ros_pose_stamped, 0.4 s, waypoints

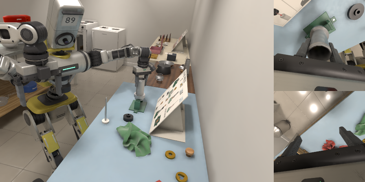R 375 -277 315, 0 0 -100, 0 100 0, 110. L 329 363 161, 0 0 -100, -37 -93 0, 51. Base. Camera 955 -539 633, -53 73 -43, 78 62 9
right_pose: {position: {x: 0.3745, y: -0.2766, z: 0.3149}, orientation: {x: 0.001, y: 1.000, z: 0.000, w: 0.001}}
right_gripper: {position: 0.1100}
left_pose: {position: {x: 0.3290, y: 0.3629, z: 0.1611}, orientation: {x: -0.982, y: 0.189, z: 0.001, w: 0.000}}
left_gripper: {position: 0.0507}
base: {forward: 0.0000, left: 0.0000, turn_left: 0.000}

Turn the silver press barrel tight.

left_pose: {position: {x: 0.3294, y: 0.3628, z: 0.1611}, orientation: {x: -0.980, y: 0.200, z: 0.000, w: 0.000}}
left_gripper: {position: 0.0635}
base: {forward: -0.0002, left: 0.0000, turn_left: 0.000}
